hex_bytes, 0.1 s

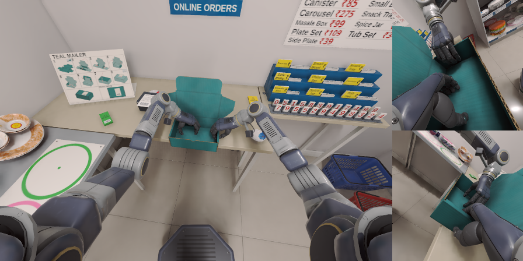R 120 592 452, -11 99 3, -98 -11 16, 3, tips 16 47 120, 21 65 125, 4 66 124, -12 67 121, -28 68 109. L -38 603 493, 2 100 -7, -99 2 -10, 58, tips 14 -9 124, 21 -82 125, 3 -82 125, -13 -83 122, -27 -86 109. Base. Head 0 50. Camera 1471, 0 76 64, 100 0 0

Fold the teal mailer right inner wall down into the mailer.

800800800800800800FEF8008008008008008008008008008008008008008008008008008008008008006C97FE80C8008007F0800800800800800800800800800800800800800800800
